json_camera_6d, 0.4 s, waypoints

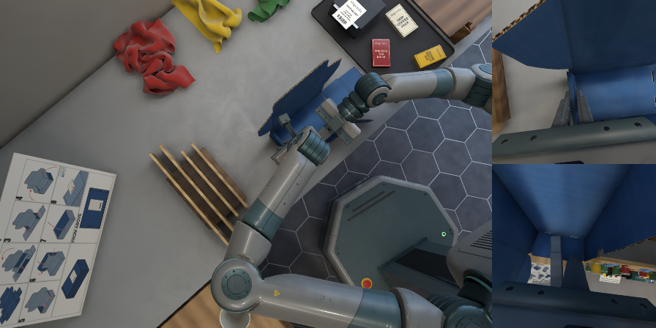R 158 -26 1039, -65 64 42, 68 73 -7, 0. L 112 -49 1085, -14 -6 99, 74 -67 6, 14. Base. Camera 1858, 0 -10 -99
{"right": {"position": [0.158, -0.026, 1.039], "rotation": [0.347, -0.238, 0.907, 0.676, 0.734, -0.067], "gripper": 0.000}, "left": {"position": [0.112, -0.049, 1.085], "rotation": [-0.654, -0.744, -0.137, 0.744, -0.665, 0.062], "gripper": 0.014}, "base": [0.000, 0.000, 0.000]}

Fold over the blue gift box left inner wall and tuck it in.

{"right": {"position": [0.155, -0.023, 1.028], "rotation": [0.343, -0.242, 0.908, 0.680, 0.730, -0.062], "gripper": 0.000}, "left": {"position": [0.114, -0.050, 1.086], "rotation": [-0.665, -0.735, -0.131, 0.733, -0.676, 0.071], "gripper": 0.024}, "base": [0.000, 0.000, 0.000]}
